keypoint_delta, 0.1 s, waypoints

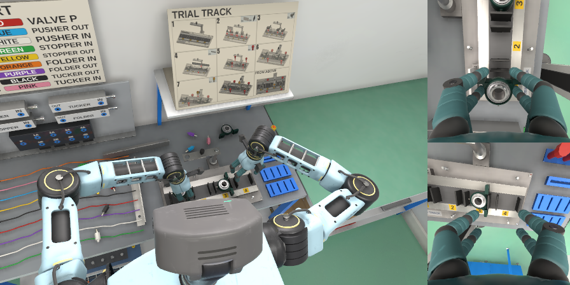R 265 960 485, 0 100 -1, 90 0 43, 63, tips 18 -40 131, 19 40 131, -19 40 131, -19 -40 131. L 50 1024 425, 25 96 8, 32 -1 -95, 33, tips 19 25 131, 19 -24 131, -19 -30 132, -19 30 132. Base. Camera 1107, 13 84 52, 99 -15 0

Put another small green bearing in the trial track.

R498499500497501499506501501t500500500i500500500m500500500r500500500 L501503498503500498501499507t500500500i500500500m500542481r500458481 B500500500
